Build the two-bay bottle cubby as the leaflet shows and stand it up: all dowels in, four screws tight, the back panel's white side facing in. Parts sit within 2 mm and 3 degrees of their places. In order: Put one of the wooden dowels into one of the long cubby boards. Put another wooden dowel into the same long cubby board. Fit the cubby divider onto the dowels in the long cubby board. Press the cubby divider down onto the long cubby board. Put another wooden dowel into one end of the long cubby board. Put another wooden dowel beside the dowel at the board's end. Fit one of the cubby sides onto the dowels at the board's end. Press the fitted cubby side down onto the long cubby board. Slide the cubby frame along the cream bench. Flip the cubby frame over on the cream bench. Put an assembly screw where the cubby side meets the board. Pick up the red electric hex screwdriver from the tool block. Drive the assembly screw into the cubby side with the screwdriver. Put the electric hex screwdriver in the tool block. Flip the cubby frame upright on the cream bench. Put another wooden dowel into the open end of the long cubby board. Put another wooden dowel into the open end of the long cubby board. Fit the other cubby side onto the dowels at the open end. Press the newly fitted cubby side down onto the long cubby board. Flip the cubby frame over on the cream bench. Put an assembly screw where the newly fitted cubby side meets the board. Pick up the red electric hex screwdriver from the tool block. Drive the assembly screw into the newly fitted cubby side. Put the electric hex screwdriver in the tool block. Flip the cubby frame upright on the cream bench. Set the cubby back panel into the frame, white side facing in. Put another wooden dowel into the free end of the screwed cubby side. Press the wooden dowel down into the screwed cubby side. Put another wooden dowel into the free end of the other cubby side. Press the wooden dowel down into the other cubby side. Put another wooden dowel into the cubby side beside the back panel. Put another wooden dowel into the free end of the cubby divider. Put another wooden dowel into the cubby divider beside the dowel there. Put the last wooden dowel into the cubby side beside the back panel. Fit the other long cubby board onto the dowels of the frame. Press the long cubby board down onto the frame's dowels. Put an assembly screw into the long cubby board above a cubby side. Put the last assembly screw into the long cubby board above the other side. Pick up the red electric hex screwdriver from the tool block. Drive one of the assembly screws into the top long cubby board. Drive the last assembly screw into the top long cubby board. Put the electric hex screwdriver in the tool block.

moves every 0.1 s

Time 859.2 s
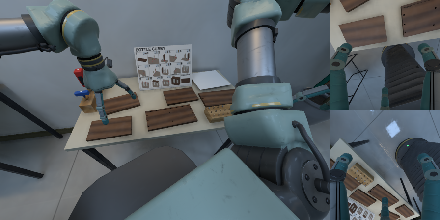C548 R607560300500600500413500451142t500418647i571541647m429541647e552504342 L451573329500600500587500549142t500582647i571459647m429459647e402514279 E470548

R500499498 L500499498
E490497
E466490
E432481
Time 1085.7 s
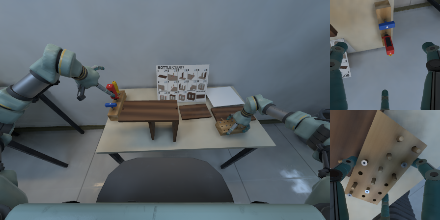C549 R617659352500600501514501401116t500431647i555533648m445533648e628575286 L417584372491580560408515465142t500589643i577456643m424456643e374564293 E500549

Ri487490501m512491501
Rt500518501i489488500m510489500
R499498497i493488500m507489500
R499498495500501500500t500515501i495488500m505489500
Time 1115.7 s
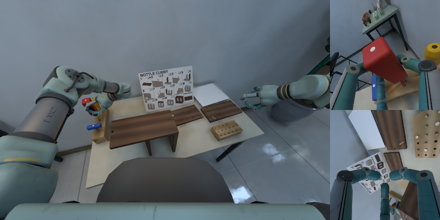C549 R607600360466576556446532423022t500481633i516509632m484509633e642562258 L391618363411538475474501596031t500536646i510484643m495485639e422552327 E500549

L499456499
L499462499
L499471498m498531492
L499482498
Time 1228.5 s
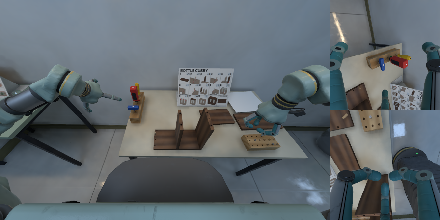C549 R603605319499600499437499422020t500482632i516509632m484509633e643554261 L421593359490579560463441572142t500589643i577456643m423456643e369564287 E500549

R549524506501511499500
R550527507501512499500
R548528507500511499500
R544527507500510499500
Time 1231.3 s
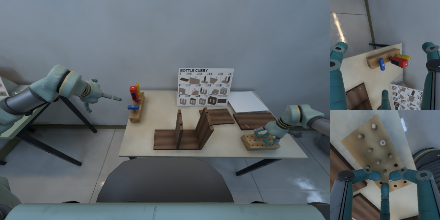C549 R648652329499600500415500447020t500482632i516509632m484509633e640567263 L421593359490579560463441572142t500589643i577456643m423456643e369564287 E500549

R499512498
R499518498
R499519498
R499514499
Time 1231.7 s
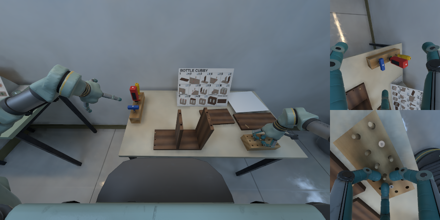C549 R648658329500600500415500448020t500482632i516509632m484509633e640570264 L421593359490579560463441572142t500589643i577456643m423456643e369564287 E500549

hold
hold
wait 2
Rt500505500i496498500m504497500
hold
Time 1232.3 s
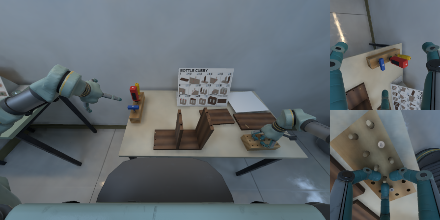C549 R648659329500600500415500448019t500483632i515509632m485509633e639571264 L421593359490579560463441572142t500589643i577456643m423456643e369564287 E500549

Rm504497500
Rt500504501i496498501m505498500
Ri496498501m505498500
Rt500504500i496497500m505498500
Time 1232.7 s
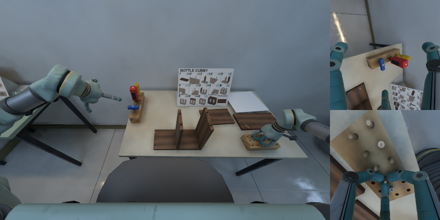C549 R648659329500600500415500448007t500489633i510506633m490506633e639571264 L421593359490579560463441572142t500589643i577456643m423456643e369564287 E500549

Rt500505500i495497500m504497500
Rt500504496i494496495m506496495
R500499499t500512489i483490484m517490484
Rt500519481i475485471m525486471
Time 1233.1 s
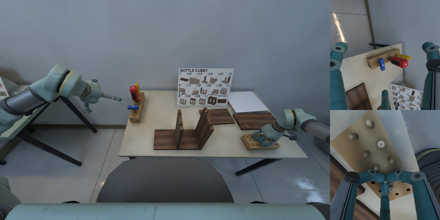C549 R648659329500600500415500448003t500491632i508505632m492504632e639571264 L421593359490579560463441572142t500589643i577456643m423456643e369564287 E500549

R500493499t500521481i474485469m526485469
R499484499i474485470m526485470
R498469499
R497454498500499500500
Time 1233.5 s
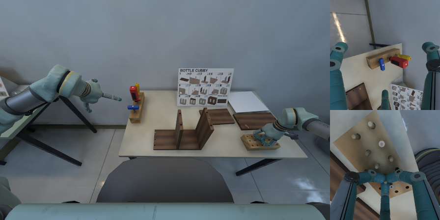C549 R648656328500600500415500448002t500492632i508505632m492505632e640569263 L421593359490579560463441572142t500589643i577456643m423456643e369564287 E500549

R494441497500498500500t500520482
R491432496500497500500
R487430494500496500500
R484433493499495500500
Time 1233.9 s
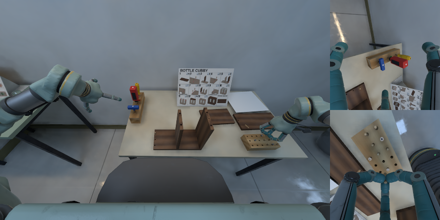C549 R645636328500600501416501446002t500492632i508505632m492505632e642561259 L421593359490579560463441572142t500589643i577456643m423456643e369564287 E500549

R480440491499494500500
R477445491499493500500
R474448490500492500500
R472451489500490500500
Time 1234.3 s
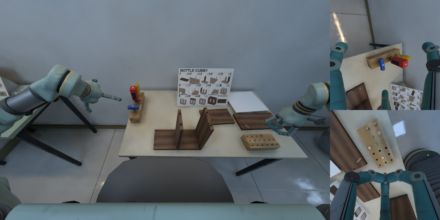C549 R639619326501600500420501440002t500492632i508505632m492505632e644555255 L421593359490579560463441572142t500589643i577456643m423456643e369564287 E500549

R469453488500489500500
R465455487499488501500
R462457487499487501500
R461460486499486500500
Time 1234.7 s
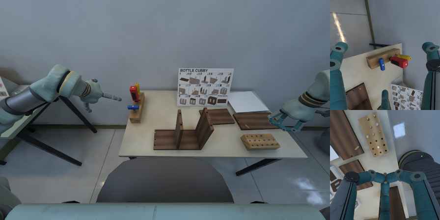C549 R629604322500600500428500430002t500492632i508505632m492505632e644552253 L421593359490579560463441572142t500589643i577456643m423456643e369564287 E500549

R459463486500485500500
R456463486500484500500
R454466486500483500500
R454469487499483500500e496492519 Le501502501
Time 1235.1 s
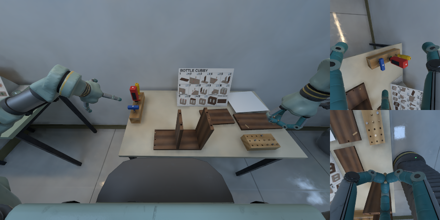C549 R616593318501600500441501419002t500492632i508505632m492505632e644551256 L421593359490579560463441572142t500589643i577456643m423456643e369564287 E500549

R453472487499482501500
R449473487499481501500
R448475487500480501500
R450478488500480500500
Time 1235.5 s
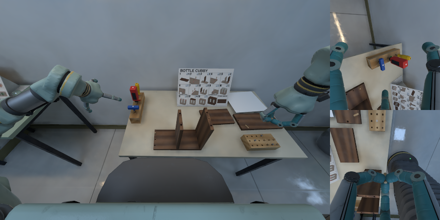C549 R600585315501600500459500409002t500492632i508505632m492505632e642548263 L421593359490579560463441572142t500589643i577456643m423456643e369565287 E500549

R450481489500480500500
R447483489499479500500
R446485490499478500500
R448487491499479501500
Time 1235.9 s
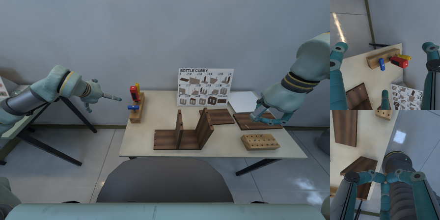C549 R584580312501600500480500402002t500492632i508505632m492505632e638546275 L421593359490579560463441572142t500589643i577456643m423456643e369565287 E500549

R459490493500483501500
R475494495
hold
R497498498500498500500
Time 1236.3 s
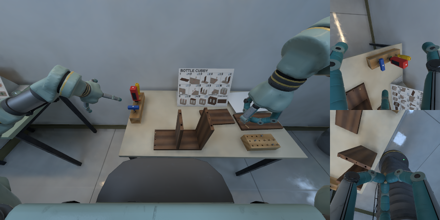C549 R574577310501600500495500400002t500492632i508505632m492505632e633544283 L421593359490579560463441572142t500589643i577456643m423456643e370564287 E500549

hold
hold
hold
R481498497500492501500
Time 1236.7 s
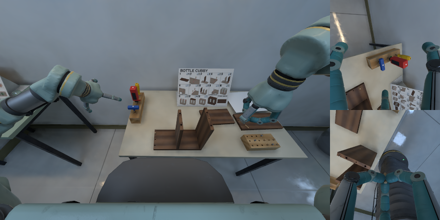C549 R574577310501600500496500400002t500492632i508505632m492505632e633544284 L421593359490579560463441572142t500589643i577456643m423456643e369565287 E500549

R464496495500485501500
R452496494500480500500
R450497495500479500500
R449499496500478500500
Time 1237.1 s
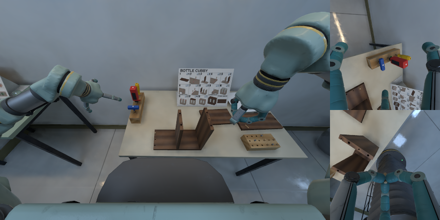C549 R562577309501600500513500401002t500492632i508505632m492505632e625543295 L421593359490579560463441572142t500589643i577456643m423456643e370565287 E500549

R447501496500476500500m526485469
R449504497500476500500
R451506498500477501500
R452508500500477501500
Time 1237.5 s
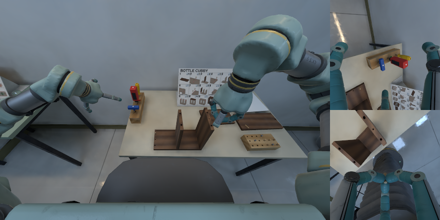C549 R546578309501600500538500407002t500492632i508505632m492505632e611543309 L421593359490579560463441572142t500589643i577456643m423456643e370564287 E500549

R451510501500477501500
R452513502500477500500
R453515503500477500500
R455518503500477500500
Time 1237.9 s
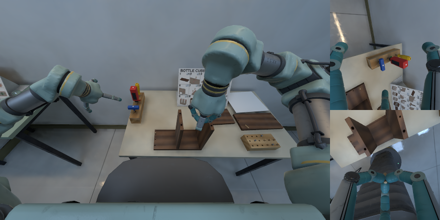C549 R531582310501600500559499420002t500492632i508505632m492505632e596544318 L421593359490579560463441572142t500589643i577456643m423456643e370564287 E500549

R456520505500477501500
R457523505500477501500
R458525507500478501500
R461527507500479501500e462516511
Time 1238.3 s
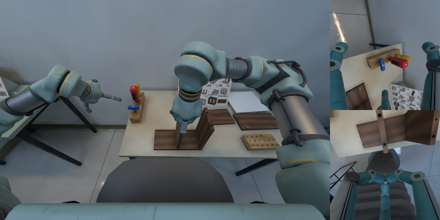C549 R517589312501600500578499437002t500492632i508505632m492505632e583546324 L421593358490579560463441572142t500589643i577456643m423456643e370564287 E500549

R463529508500480501500
R463534510500479501500
R464539511500479501500
R467540511501480501500
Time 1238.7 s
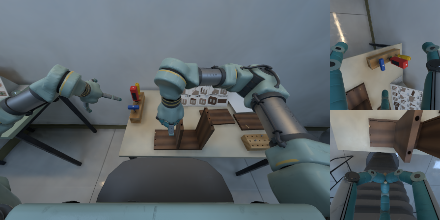C549 R505599316501600499590499456002t500492632i508505632m492505632e572551327 L421593358490579560463441572142t500589643i577456643m423456643e370564287 E500549

R471540510501482501500
R474542510501484500500
R475546510501484500500
R478548510500485500500
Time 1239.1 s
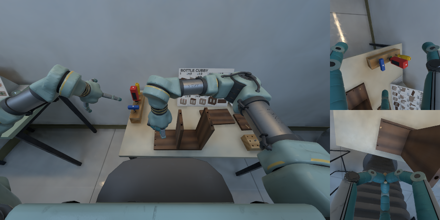C549 R496613319501600499596499474002t500492632i509505632m492505632e564558328 L421593358490579560463441572142t500589643i577456643m423456643e370564287 E500549

R480548510500487501500e481532497
R483549509500489501500
R486551508501490501500
R489553507501491501500
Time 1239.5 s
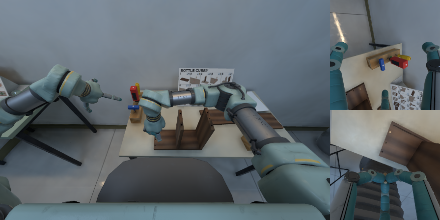C549 R489628323501600499599499487002t500492632i509505632m492505632e559568327 L422593358490579560463441572142t500589643i577456643m423456643e370564287 E500549

R491555506501492501500
R492560505501494500500
R493564504501495500500
R495560503500496500500
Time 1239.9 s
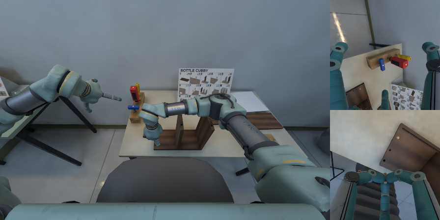C549 R486647325501600500600499495002t500492632i509505632m492505632e555578324 L422593358490579560463441572142t500589643i577456643m423456643e370564287 E500549

R498550502
R499532501500498501500
hold
hold
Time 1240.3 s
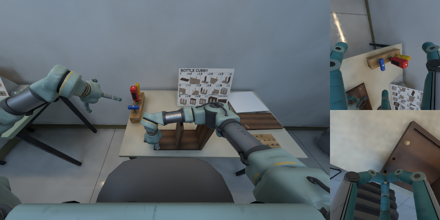C549 R485660326501600499600499497002t500492632i509505632m492505632e554586321 L422593358490579560463441572142t500589643i577456643m423456643e370564287 E500549

hold
R501499499501500500500
hold
hold
